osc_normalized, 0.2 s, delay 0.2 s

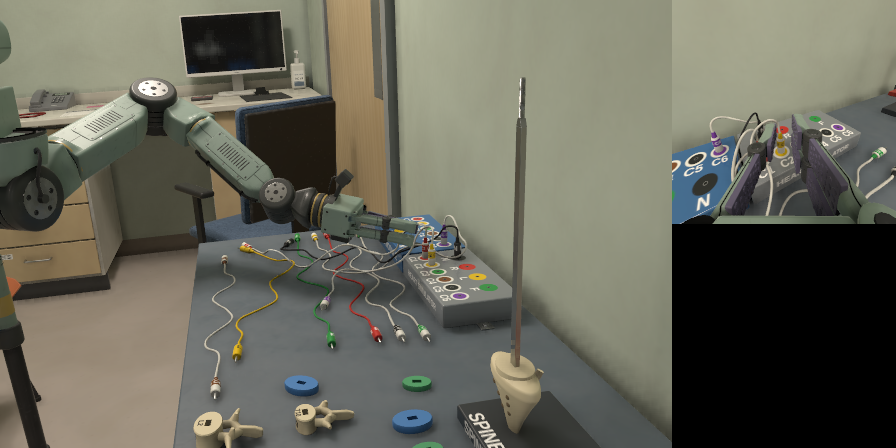R 879 -44 868, 88 -44 -19, -46 -89 -4, 19. Base. Camera 608 -1082 1221, 13 94 -30, 99 -16 -6

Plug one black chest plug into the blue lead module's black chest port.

[-0.039, 0.067, 0.067, 0.162, 0.053, -0.135, 0.68, 0.000, 0.000, 0.000]
